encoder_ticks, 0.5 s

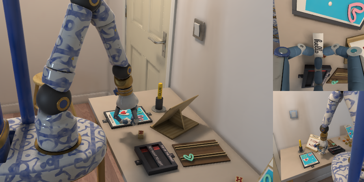R joints -37 19 -1 139 -16 14 58, 345 181 60, 16 2 -99, 98 -12 16, 19, tips 0 -19 133, 17 9 133, -13 7 132. Torso joints 528. Camera 160 -940 770, 16 88 -44, 99 -17 3
1631,2267,2035,3626,1861,2209,2710,19,0,-19,133,17,9,133,-13,7,132,528

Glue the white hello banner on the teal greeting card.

1557,2396,2110,3476,1971,2325,2881,4,0,-17,132,14,6,131,-11,6,131,528
